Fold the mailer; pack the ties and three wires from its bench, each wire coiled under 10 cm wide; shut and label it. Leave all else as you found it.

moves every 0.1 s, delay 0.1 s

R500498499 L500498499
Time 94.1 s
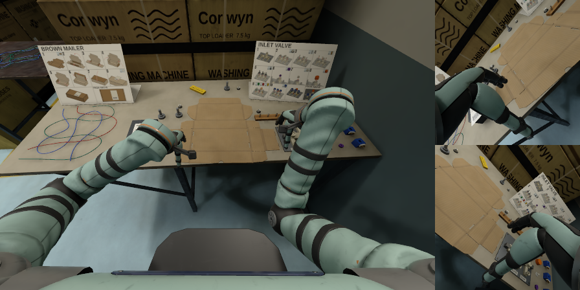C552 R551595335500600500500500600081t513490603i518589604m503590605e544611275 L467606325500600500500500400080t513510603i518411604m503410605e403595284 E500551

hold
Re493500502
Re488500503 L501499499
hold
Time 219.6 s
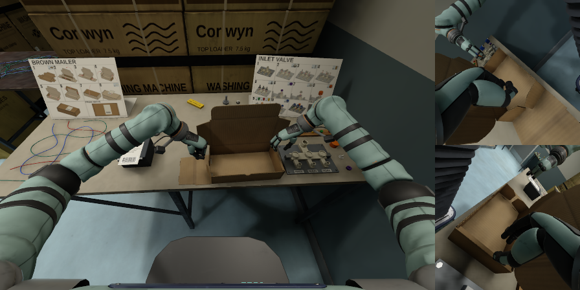C551 R560620346500600500400500497026t513520604i518558605m504558605e605586281 L481615333500600501400500497000t529446585i517465553m505467554e401585291 E500549

Lt499510509i500505521m500501510
Lt497530519i501491543m499491534
Lt487554518i502459549m499465548
Lt486549511i503446534m498445540
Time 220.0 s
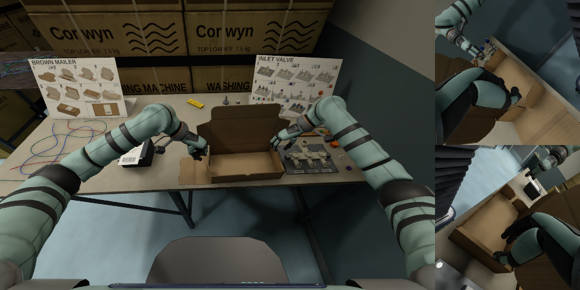C551 R560620346500600500400500497026t513520604i518558605m504558605e605586281 L481615333500600501400500497000t529462599i517467584m505466575e401585291 E500549

Lt487537501i500457511m499452520
Lt493520496i499477497m500473503
Lt496510497i499490497m500489499
hold
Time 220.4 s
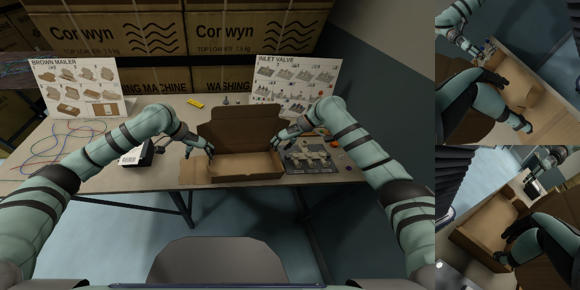C551 R560620346500600500400500497026t513520604i518558605m504558605e605586281 L481615333500600501400500497080t514507604i518415606m503414606e401585291 E500549

hold
hold
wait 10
R491498498t500496500i500504500m500504500e494505502 L498501500500492500500t500492501i499507501m500504500
R483498496t500491500i500509500m500509500 L496503501500485500500t500486501i499513501m500509500
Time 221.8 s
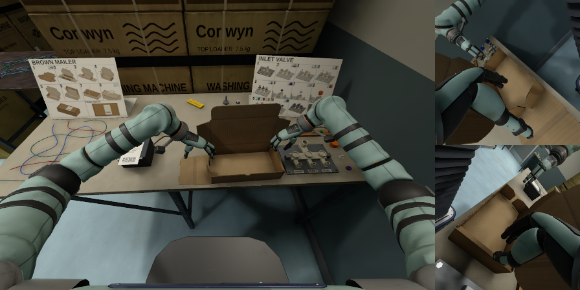C551 R559620346500600500400500497026t513520604i518558605m504558605e604586281 L481615333499600501400499496080t513510603i518411604m503411605e401585291 E500549

R480498495t500486500i500514500m500514500 L495504501500482499500t500484501i500514501m500512500
R479497495t500483500i500517500m500517500 L495504501501481499500t500487500i500512500m500512500
R479497495500499500500t500482500i500518500m500518500 L496504500501482500500t500494500i500505500m500512500
R480498495t500482499i499514500m500518500 L497504500500482500500t500495500i500504500m500506500
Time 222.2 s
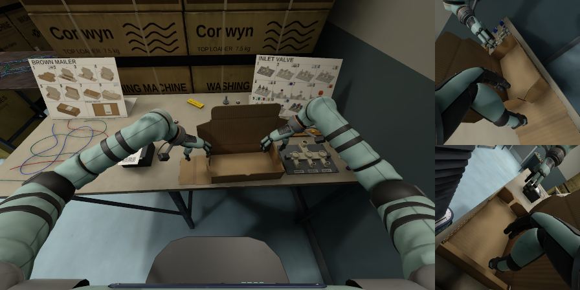C551 R551619344500600500400500497057t513505605i518575606m504575606e602588282 L480618334500600501405500468055t513493604i518427605m503424605e399587287 E500549

R481499496500499500500 L498505501500482500500i500504500m500505500e501509492
R481499496i500506499 L498505501500482500500t500496500i500501500m501500500e502511492
R480500496 L498505501501481500500t500490499i500505499m500502499
R480502497501499501500 L498505500501481500500t500499500i500501500m500501500
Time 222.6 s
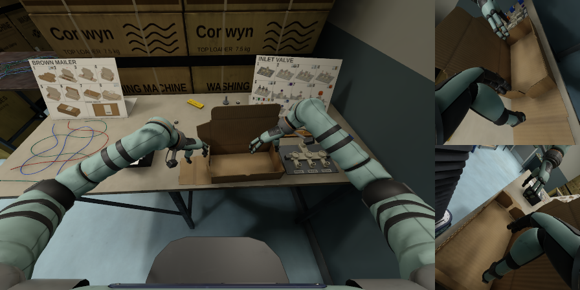C551 R542620343501600500400501496081t513490604i518588605m504589606e599590284 L479621335500600501417500443047t513489604i518431605m503429605e398590284 E500549

R481503498t500499500 L499505500500482500500t500493500i500506500m500504500
R481505498500499500500 L499506500500482500500t500504500i500499500m500502500
R482506498 L500505500501482500500t500504500i500499500m500501500
R482507498500499500500 L500505501501482500500
